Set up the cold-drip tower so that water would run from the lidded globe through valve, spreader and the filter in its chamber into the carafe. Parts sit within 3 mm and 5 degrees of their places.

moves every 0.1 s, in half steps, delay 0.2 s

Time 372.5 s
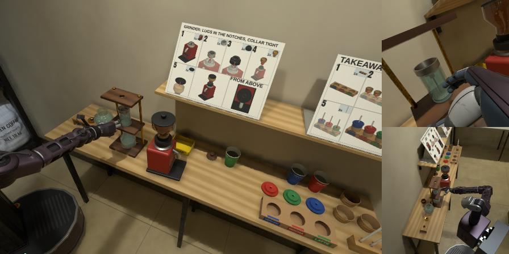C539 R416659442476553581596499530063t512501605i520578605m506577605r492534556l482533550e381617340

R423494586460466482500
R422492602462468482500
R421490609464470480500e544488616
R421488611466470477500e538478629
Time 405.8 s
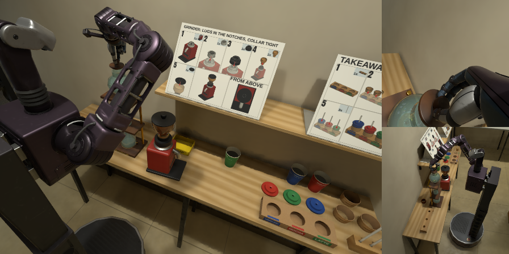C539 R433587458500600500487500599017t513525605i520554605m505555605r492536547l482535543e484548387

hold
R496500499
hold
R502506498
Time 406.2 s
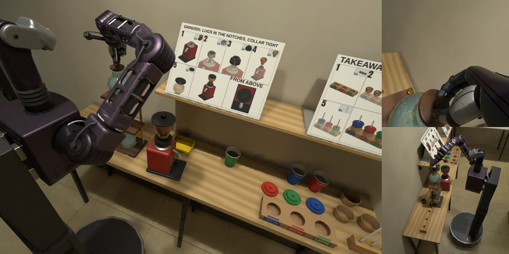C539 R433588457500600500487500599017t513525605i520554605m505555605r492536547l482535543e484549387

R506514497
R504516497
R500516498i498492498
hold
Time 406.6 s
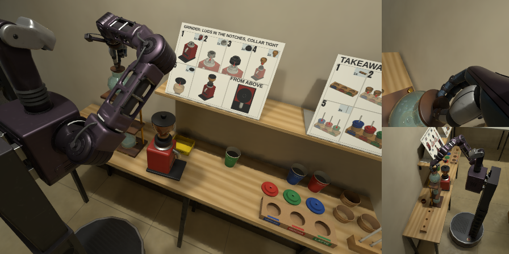C539 R434590457500600501487499599017t513525605i520554605m505555605r492536547l482535543e486549387

hold
R498502500
R498502500
hold
Rt501507498i500496499m500496499
R498500500t500499500i500499500m500499500
Rt500498500i500502500m500502500
Rt500496500i499505500m500504500
Rt500490500i500511500m500511500r500500501l500500501
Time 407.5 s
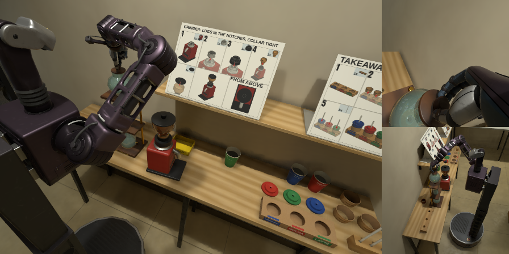C539 R434591457500600501487499599019t513523605i520554606m505555606r492536547l482535543e486550387

Rm500509500r500498505l501498502
Rt500494500i500505500m500505500r500499504l500498504
Rt500499500l500499503
Rr500500502l500500502
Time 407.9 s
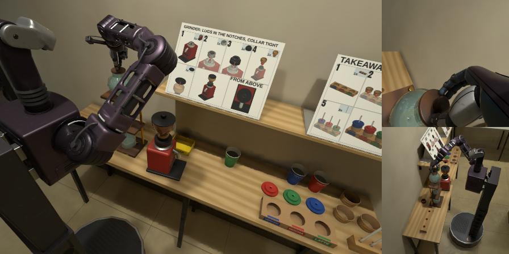C539 R434591457500600500487500599038t512514605i520565606m505565606r492534550l482534544e486550387

Rl500500503
R496500499r500500502l500500502
Rr500500502
Rl501500501
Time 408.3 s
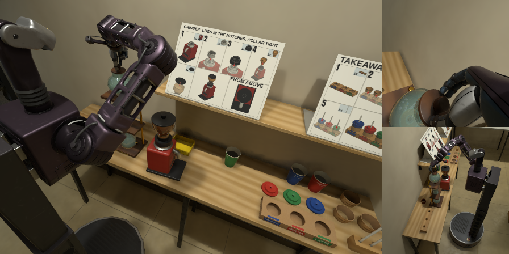C539 R434591457500600500487500599038t512514605i519565606m505565606r492534554l482533549e486550387

Rr500500502
hold
R498498500l500500501
R498480500
R495460497
R491448485
R485448470
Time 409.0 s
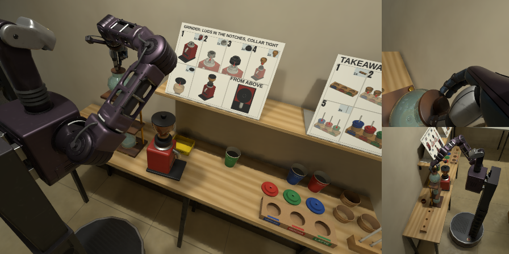C539 R434589457500600500487500599038t512514605i519565606m505565606r492534555l482533550e485549386

R476458445e492472465
R467474424e494468454
R463484413
R464488417
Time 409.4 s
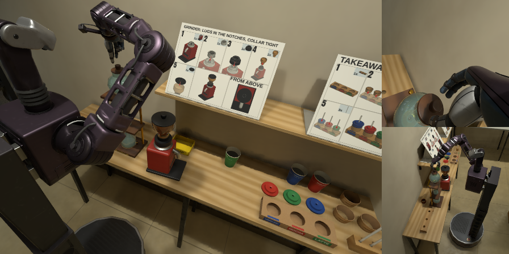C539 R430579447500600501487499599038t512514605i519565606m505565606r492534555l482533550e484544380

R470492432
R477496451
R485498474
hold
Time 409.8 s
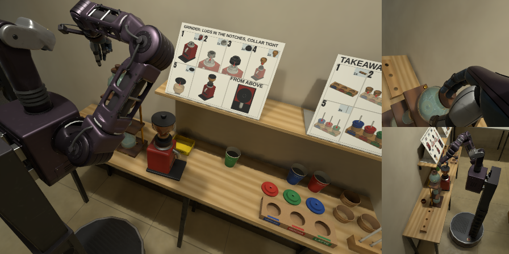C539 R425577433500600501487499599038t512514605i519565606m505565606r492534555l482533550e484540372

hold
R498500502
hold
hold
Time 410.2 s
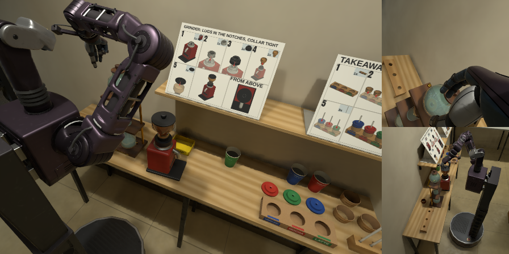C539 R424577431500600501487499599038t512514605i519565606m505565606r492534555l482533550e484540372

hold
hold
hold
hold
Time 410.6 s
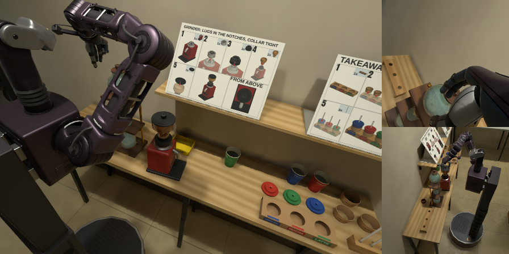C539 R424577431500600501487499599038t512514605i519565606m505565606r492534555l482533550e484540372

hold
hold
hold
hold
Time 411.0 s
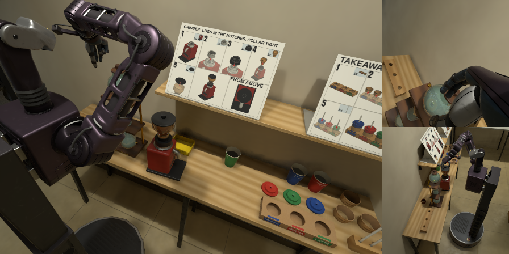C539 R424577431500600501487500599038t512514605i519565606m505565606r492534555l482533550e484540372

done
